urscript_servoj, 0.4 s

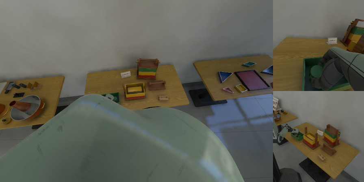R joints -93 1 84 -35 -53 93, 127 536 811, -16 42 -89, 92 39 1, 29, tips 19 23 149, 19 88 150, 8 54 75, -14 52 67. Torso joints 768. Head 43 63. Camera 77 44 1728, 34 31 -89, 68 -73 0
servoj([-1.6280, 0.0091, 1.4656, -0.6105, -0.9182, 1.6268])
rq_move(190)
set_thumb([0.019, 0.023, 0.149])
set_index([0.019, 0.088, 0.150])
set_middle([0.008, 0.054, 0.075])
set_ring([-0.014, 0.052, 0.067])
set_torso([0.768])
set_head([0.7487, 1.0909])

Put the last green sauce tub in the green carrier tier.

servoj([-1.6283, 0.0147, 1.4345, -0.6232, -0.8975, 1.6470])
rq_move(225)
set_thumb([0.020, 0.035, 0.147])
set_index([0.021, 0.076, 0.148])
set_middle([0.008, 0.054, 0.076])
